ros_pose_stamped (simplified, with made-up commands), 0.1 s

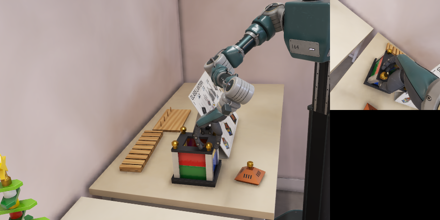R 588 31 159, 0 1 -100, 60 -80 0, 36, tips 15 21 124, 24 72 126, 6 73 126, -10 40 66, -21 39 59. Base. Camera 1222 892 714, -45 -81 -36, -85 51 -9
pose: {position: {x: 0.5883, y: 0.0310, z: 0.1591}, orientation: {x: -0.948, y: -0.318, z: -0.002, w: 0.002}}
gripper: {position: 0.0358}
thumb: {thumb_x: 0.0146, thumb_y: 0.0214, thumb_z: 0.1242}
index: {index_x: 0.0240, index_y: 0.0718, index_z: 0.1259}
middle: {middle_x: 0.0060, middle_y: 0.0726, middle_z: 0.1255}
ring: {ring_x: -0.0101, ring_y: 0.0400, ring_z: 0.0660}
little: {little_x: -0.0213, little_y: 0.0389, little_z: 0.0591}
base: {forward: 0.0000, left: 0.0000, turn_left: 0.000}

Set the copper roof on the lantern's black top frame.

pose: {position: {x: 0.5881, y: 0.0312, z: 0.1736}, orientation: {x: -0.948, y: -0.318, z: -0.002, w: 0.002}}
gripper: {position: 0.0357}
thumb: {thumb_x: 0.0148, thumb_y: 0.0216, thumb_z: 0.1242}
index: {index_x: 0.0240, index_y: 0.0717, index_z: 0.1259}
middle: {middle_x: 0.0059, middle_y: 0.0723, middle_z: 0.1259}
ring: {ring_x: -0.0102, ring_y: 0.0401, ring_z: 0.0660}
little: {little_x: -0.0210, little_y: 0.0389, little_z: 0.0591}
